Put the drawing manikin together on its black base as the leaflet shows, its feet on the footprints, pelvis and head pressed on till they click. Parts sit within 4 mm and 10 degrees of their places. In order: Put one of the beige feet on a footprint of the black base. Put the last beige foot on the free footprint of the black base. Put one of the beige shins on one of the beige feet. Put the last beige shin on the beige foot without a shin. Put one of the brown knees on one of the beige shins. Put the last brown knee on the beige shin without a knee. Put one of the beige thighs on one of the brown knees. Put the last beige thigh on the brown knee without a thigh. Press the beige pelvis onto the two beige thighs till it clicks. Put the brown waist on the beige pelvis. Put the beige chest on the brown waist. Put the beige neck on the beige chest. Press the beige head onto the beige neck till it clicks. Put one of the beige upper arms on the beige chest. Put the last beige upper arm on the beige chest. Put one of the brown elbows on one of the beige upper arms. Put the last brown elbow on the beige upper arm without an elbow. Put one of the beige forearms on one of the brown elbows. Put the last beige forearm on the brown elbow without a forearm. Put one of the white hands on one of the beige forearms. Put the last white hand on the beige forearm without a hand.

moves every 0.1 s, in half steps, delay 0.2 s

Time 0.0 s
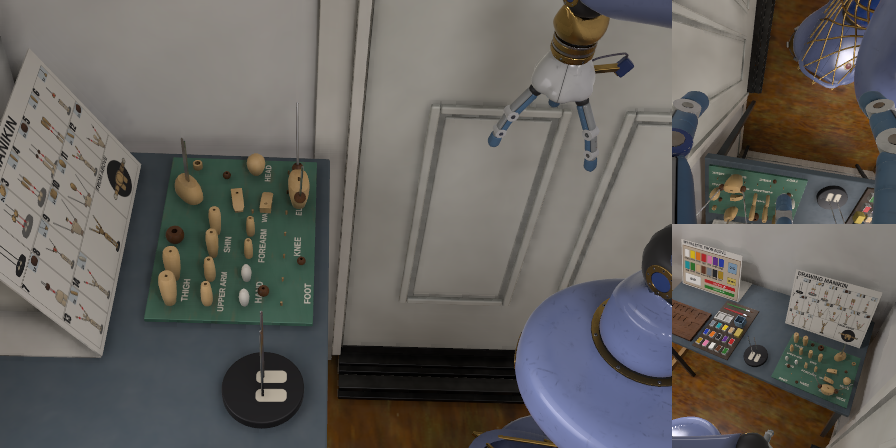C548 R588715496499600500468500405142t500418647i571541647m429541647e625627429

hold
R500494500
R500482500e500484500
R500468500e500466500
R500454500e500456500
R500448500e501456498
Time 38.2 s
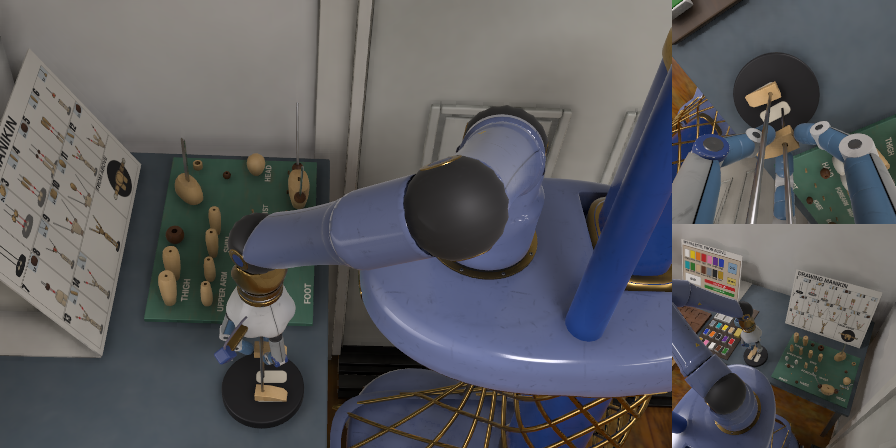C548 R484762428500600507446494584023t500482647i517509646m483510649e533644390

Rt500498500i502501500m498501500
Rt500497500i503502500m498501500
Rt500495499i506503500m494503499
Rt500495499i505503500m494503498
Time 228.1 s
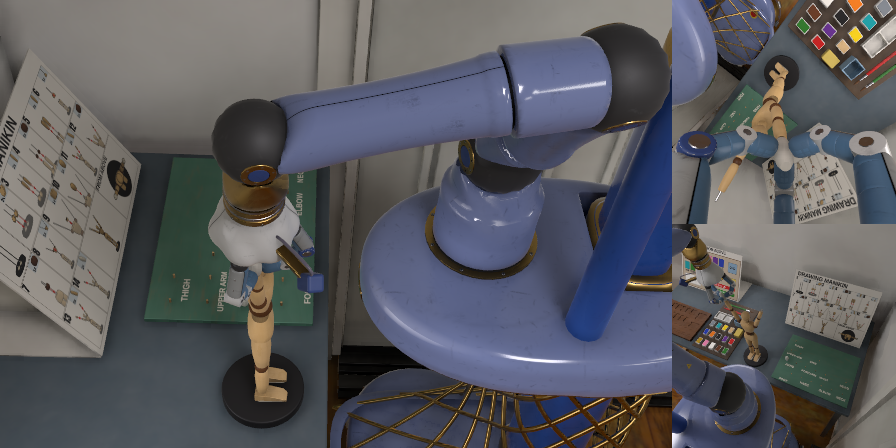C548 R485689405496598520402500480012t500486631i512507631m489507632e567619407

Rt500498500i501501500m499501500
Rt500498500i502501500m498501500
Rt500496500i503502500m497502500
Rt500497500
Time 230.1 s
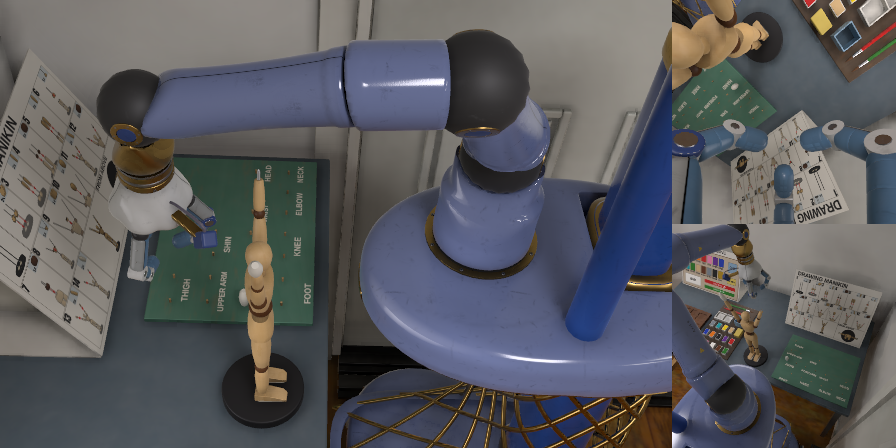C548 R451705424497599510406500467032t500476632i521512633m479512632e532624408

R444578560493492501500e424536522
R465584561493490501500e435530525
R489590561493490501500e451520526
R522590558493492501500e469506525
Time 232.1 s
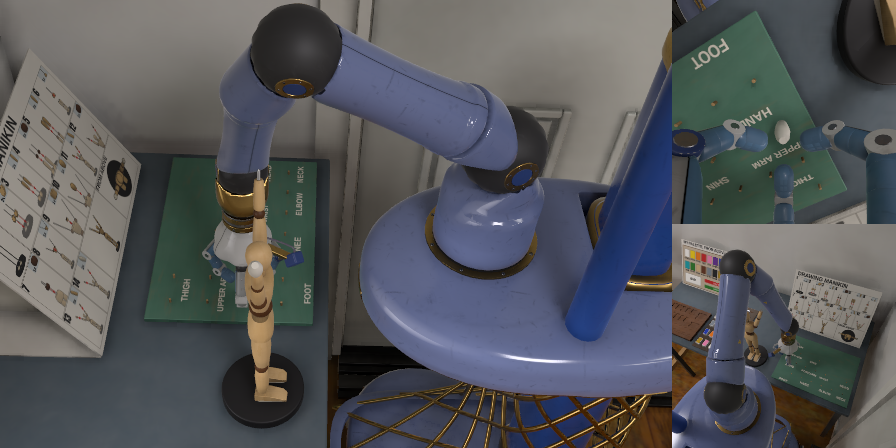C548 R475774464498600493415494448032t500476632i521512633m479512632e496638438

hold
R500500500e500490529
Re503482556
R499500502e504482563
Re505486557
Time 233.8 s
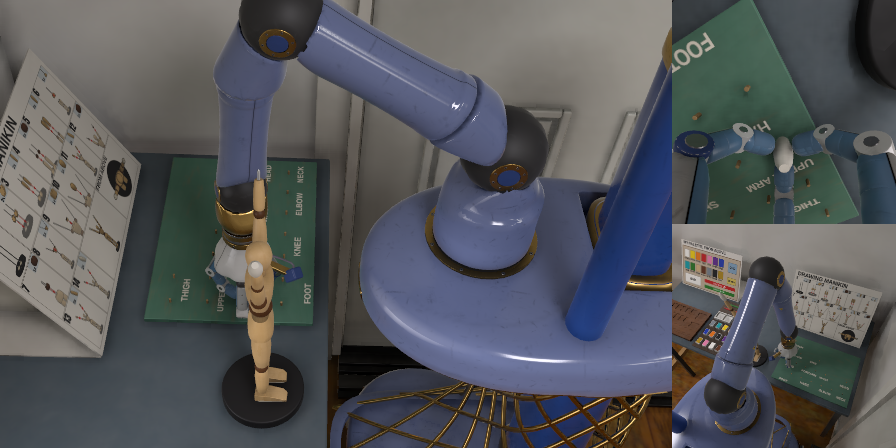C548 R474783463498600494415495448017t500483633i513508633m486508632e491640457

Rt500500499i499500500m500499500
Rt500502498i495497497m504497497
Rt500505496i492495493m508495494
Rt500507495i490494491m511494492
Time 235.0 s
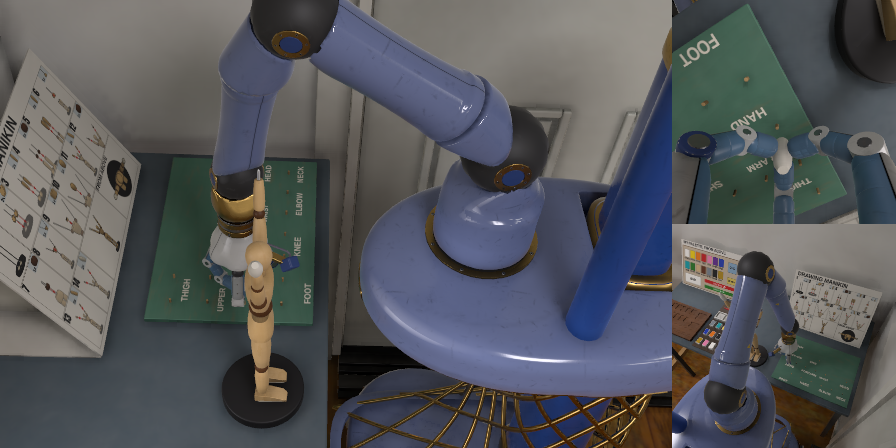C548 R471773462499600493414495450012t500485631i511506631m488507631e496635448

R457482484499536493500
R453484483499538493500
R448482478498538495500
R446482478498538495500
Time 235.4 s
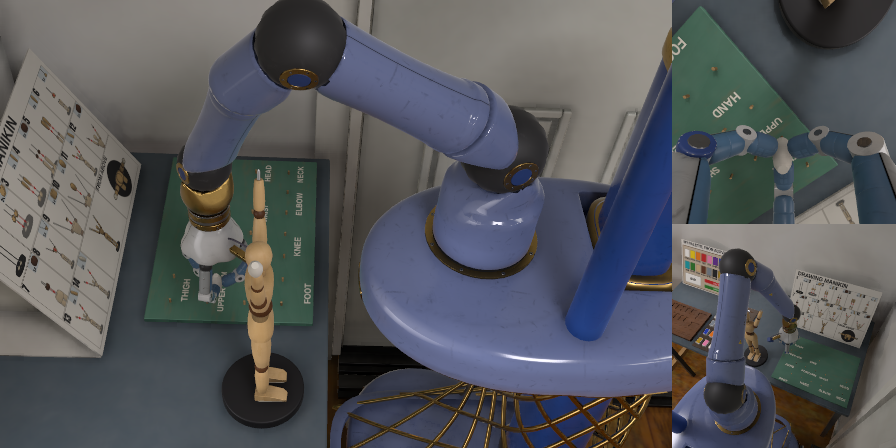C548 R462768458502600492404500472012t500485632i511506631m488507631e496637437

R447480480499538493500
R454476481499538493500
R464472483498538495500
R472468485496538494500
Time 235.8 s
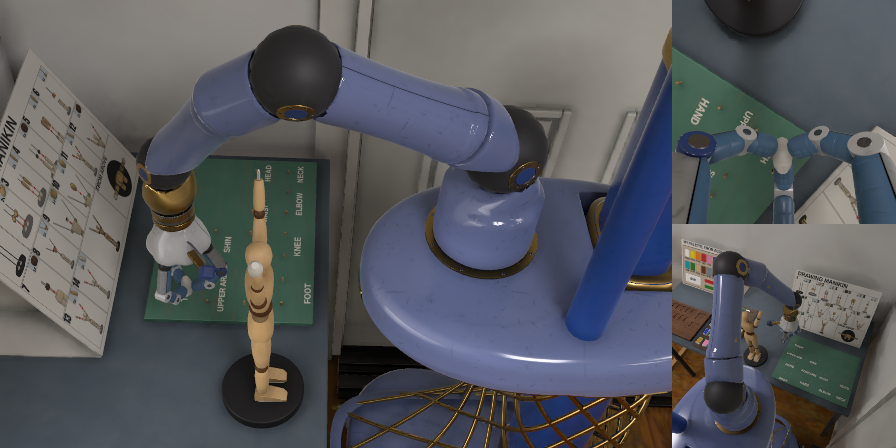C548 R451764454505599490400505500012t500485632i511506631m488507631e495641431

R480458486496538494500e509496484
R491446487496538494500
R505436489499538493500
R519430493499538493500
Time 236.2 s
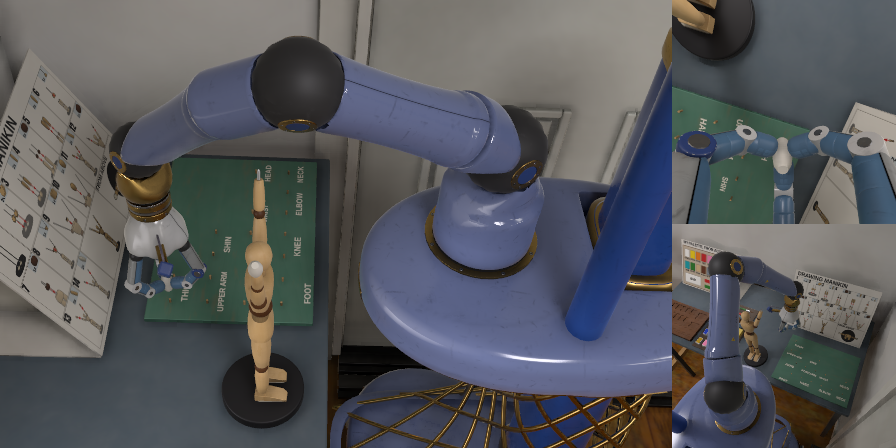C548 R447755450506599486404510527012t500485632i511506631m488507631e497640428

R528426495497538492500
R537422497497538492500
R539422501497538492500e550454497
R539420501497538492500e554456498
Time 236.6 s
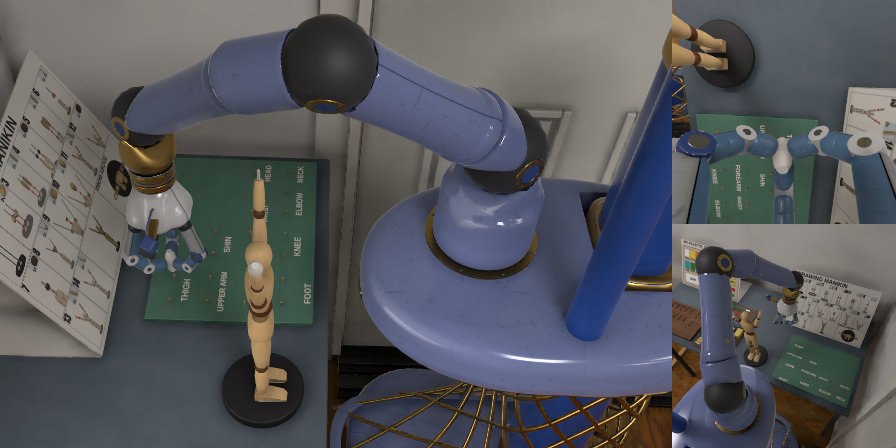C548 R453739449507598483416515553012t500485632i511506631m488507631e506630427

R538420498497538492500e555456501
R538420498498538490500
R540420499498536490500
R539420501498536490500
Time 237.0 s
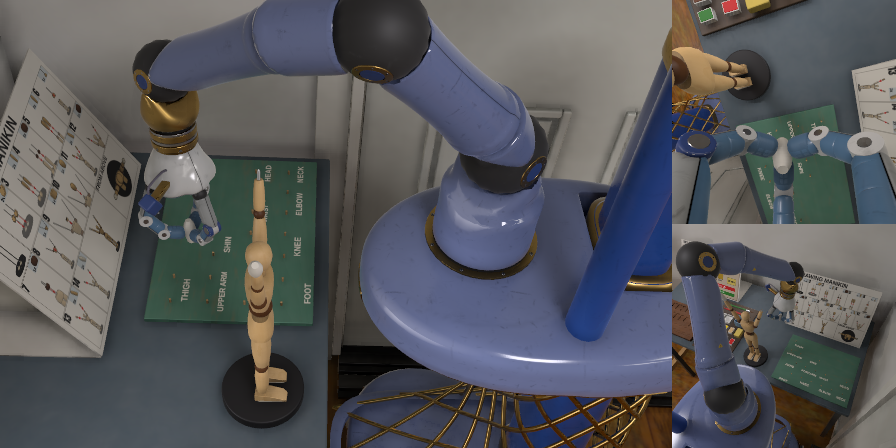C548 R461722449506598479435520573012t500485632i511506631m488507631e519620428

R538420500497538492500
R538420498497538492500
R540422499498538490500e567470522
R540422499498536490500e568474525
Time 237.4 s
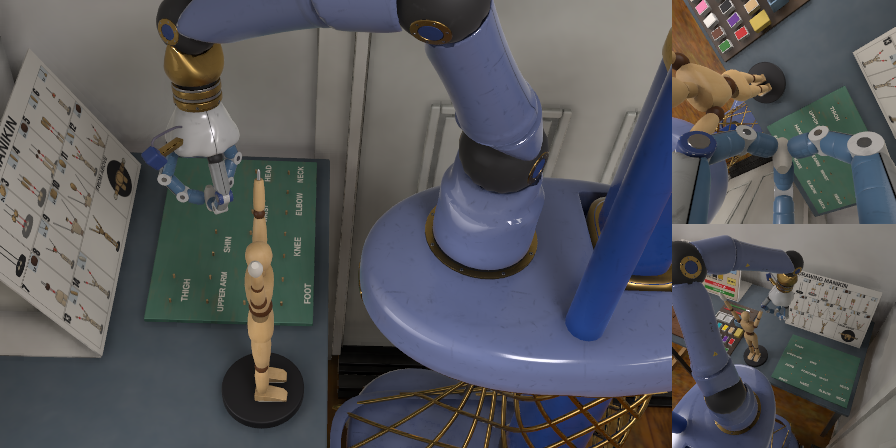C548 R469705449505597476459524588012t500485632i511506631m488507631e533611432

R537422497498536490500
R534428498498538490500
R529442500498536490500
R526454496497532492500
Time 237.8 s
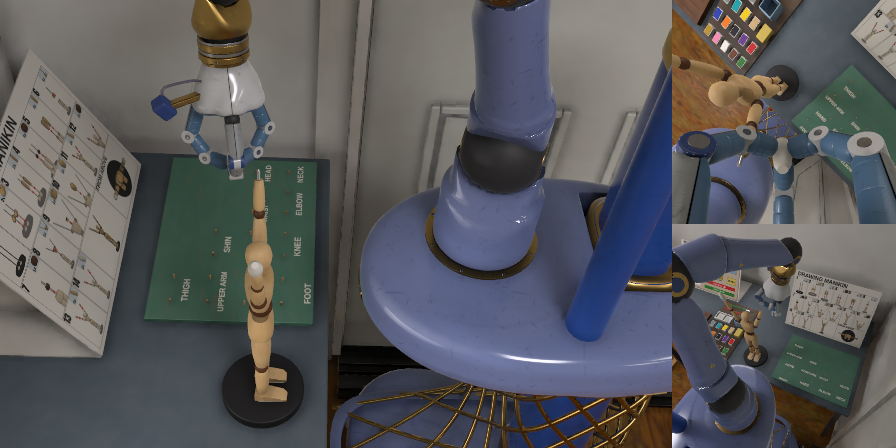C548 R477689449503596473486527595012t500485632i511506631m488507631e548606439

R523468493498522495500
R522478490499510497500
hold
R503496497
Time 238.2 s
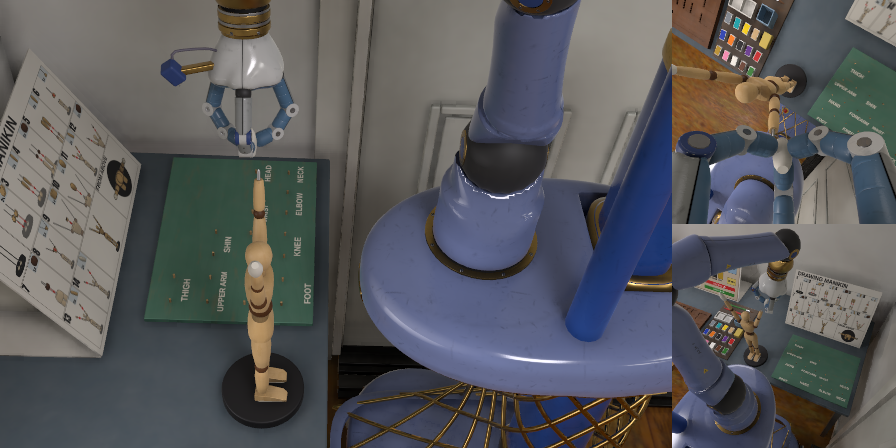C548 R482682448502596471503529596012t500485632i511506631m488507631e553607432

hold
hold
hold
R504512495497502501500
R509526491496504505500e511500494
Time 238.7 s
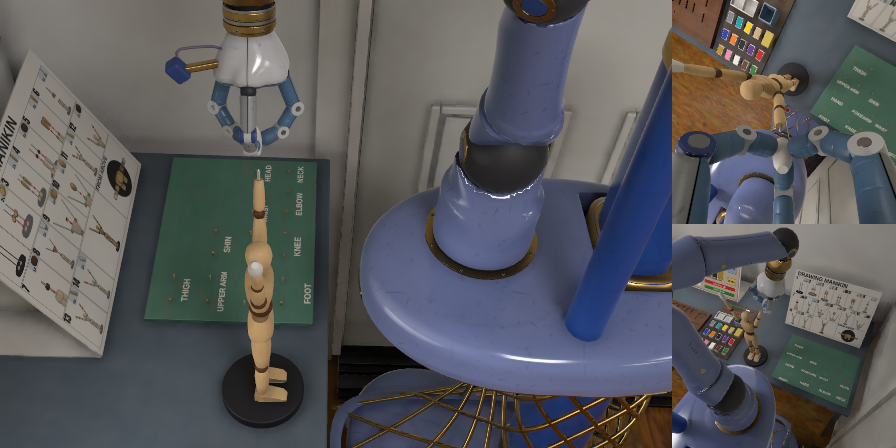C548 R482681447503596471503529596012t500485632i511506631m488507631e553607432

R507526490496502505500
R502520490
R499520493
R501518494
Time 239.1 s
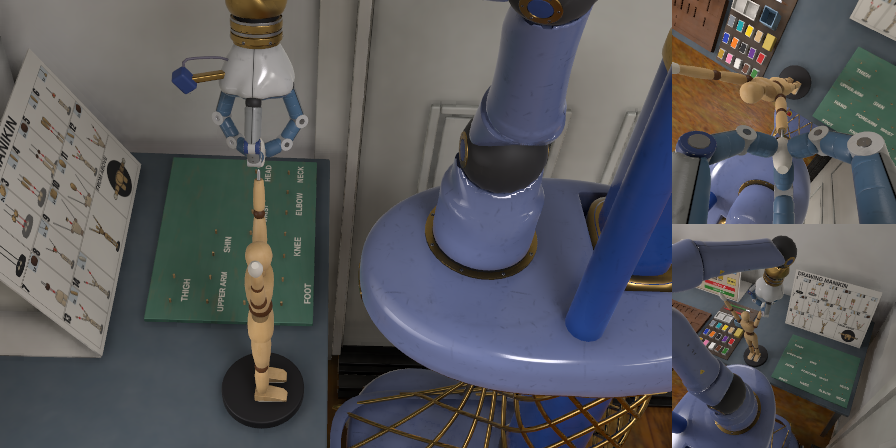C548 R483686445500595469504531595012t500485632i511506631m488507631e555607431

R502510496
hold
hold
R500500500
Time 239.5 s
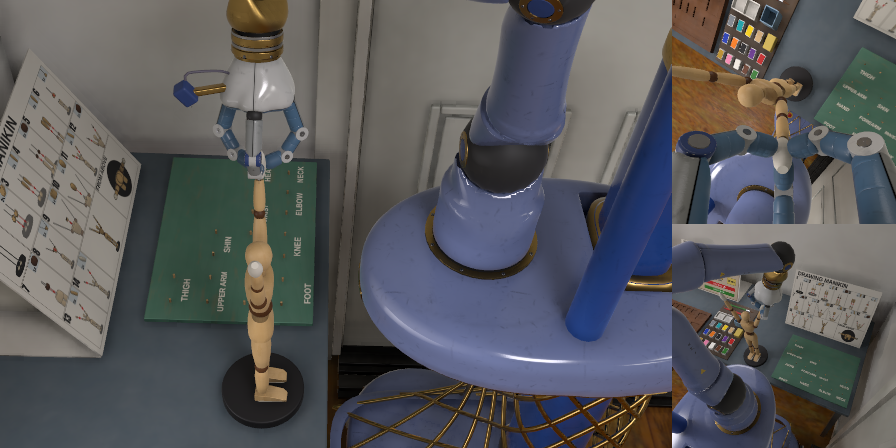C548 R483689444500595469504531595012t500485632i511506631m488507631e554607431

Rt500505497i494496496m507496495
R500502500t500502499i498498499m503499499
Rt500499500i501500500m499500500
Rt500499500i501501500m499501500
R500500500t500498500i501501500m499501500
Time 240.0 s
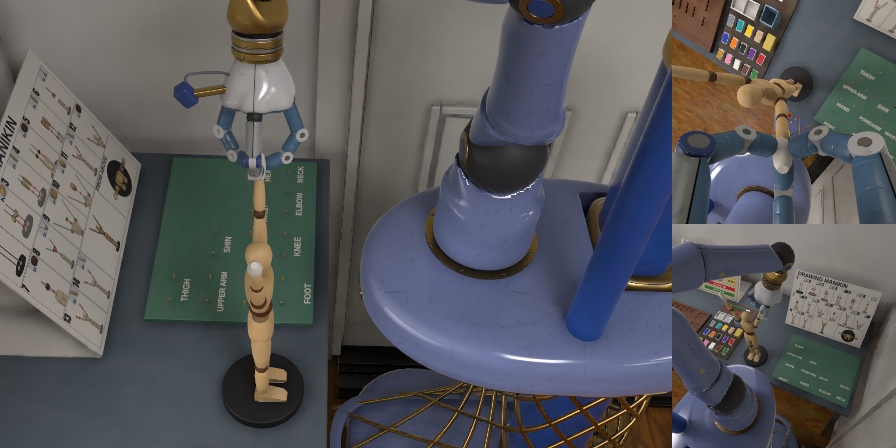C548 R483689444500595469504531595013t500484632i512506632m487507632e554607431

Rt500498500i502501500m498501500
Rt500497499i502501499
R500496500m498501499
R499478506t500499500i503502500m499501500
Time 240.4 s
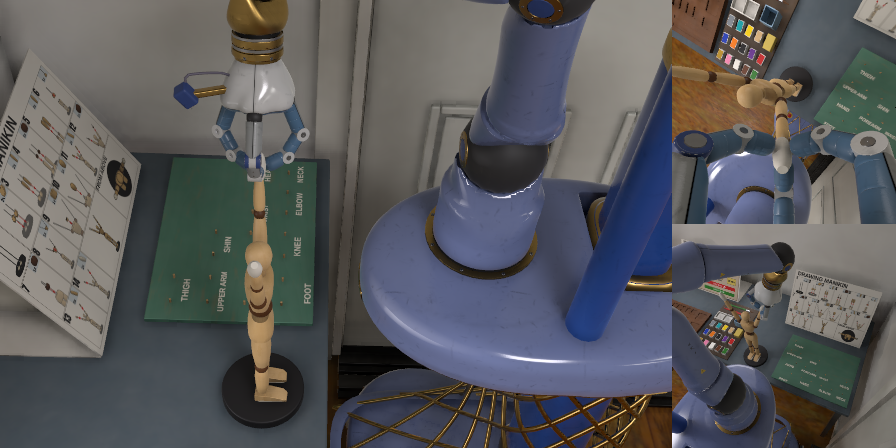C548 R483689444500595469504531595018t500482632i514507632m485508632e554607431

R506460516t500500501m499501500
R533456528i502502501m499501501
R567460537t500500501
R589466541e535516457
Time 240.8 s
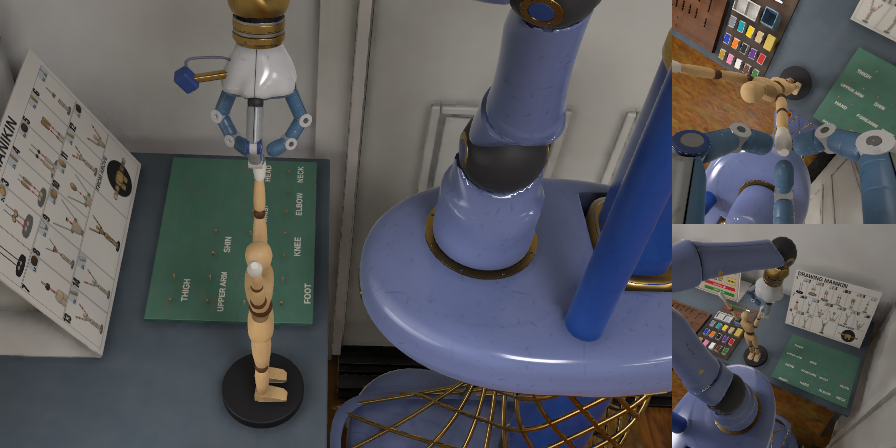C548 R486682448500595469504531595022t500481632i516509632m484509632e556608428

R594472543e533516462
R594476543
R590478539e503518460
R570482530e491516467
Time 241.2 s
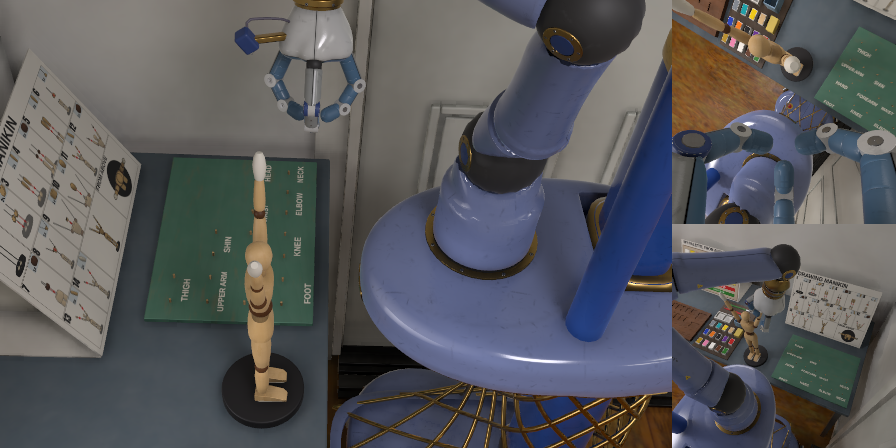C548 R504676457498595469503531595023t500481633i516510632m483510632e563612419

R547488522e480512476
R525494512e484508488
Re491502496
hold
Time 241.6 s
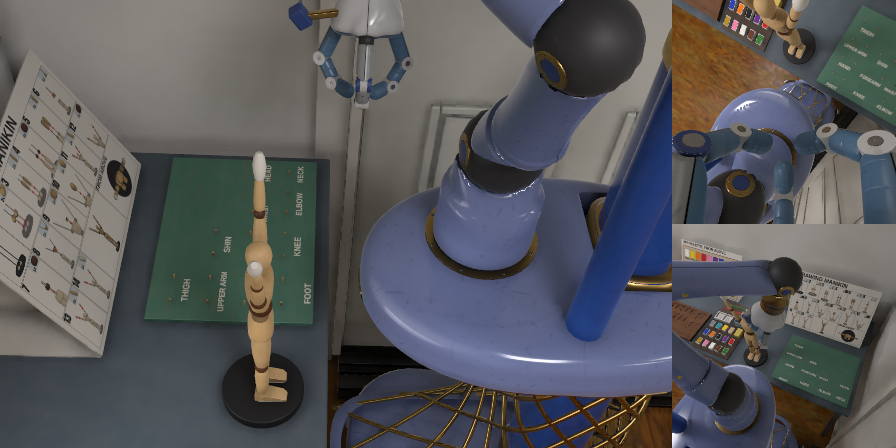C548 R515673462499595469504531595023t500481633i516510632m483510632e561614413

hold
R499500502500500500500
hold
hold
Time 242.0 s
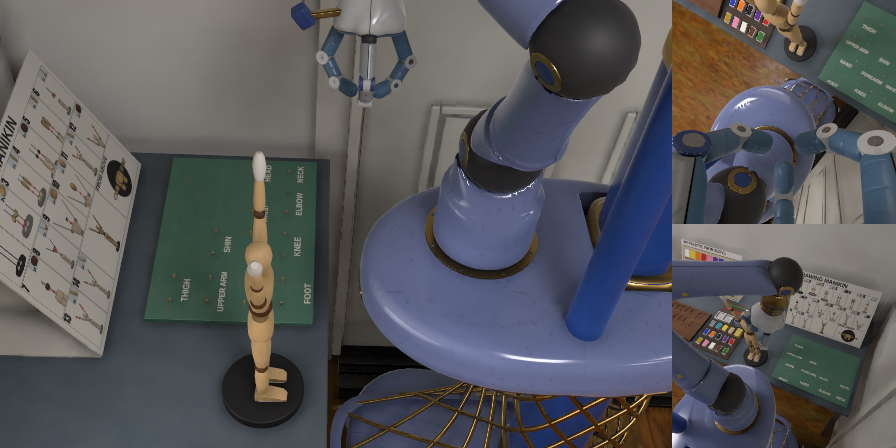C548 R515673462500595469504531595023t500481633i516510632m483510632e560614414

hold
hold
hold
hold
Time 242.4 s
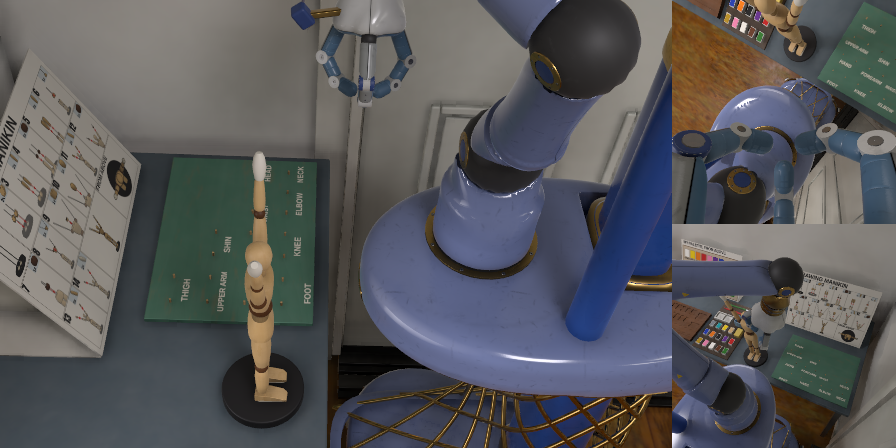C548 R515673462500595469504531595023t500481633i516510632m483510632e560614414

hold
hold
hold
hold
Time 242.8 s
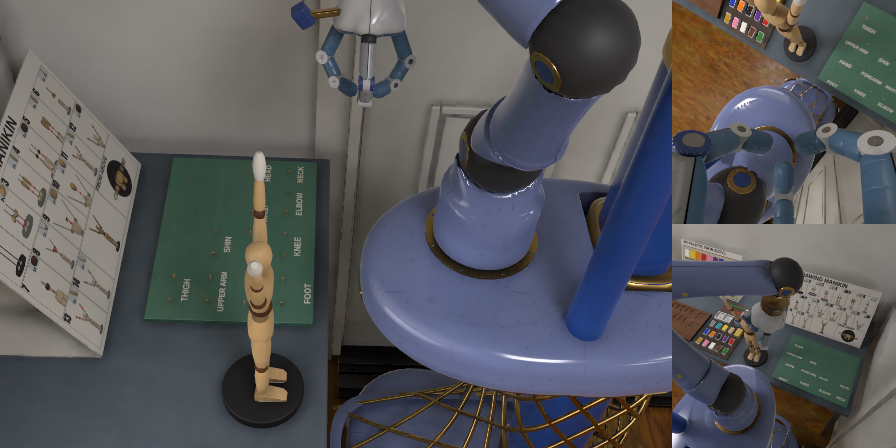C548 R515673462500595469504531595023t500481633i516510632m483510632e560614414

done
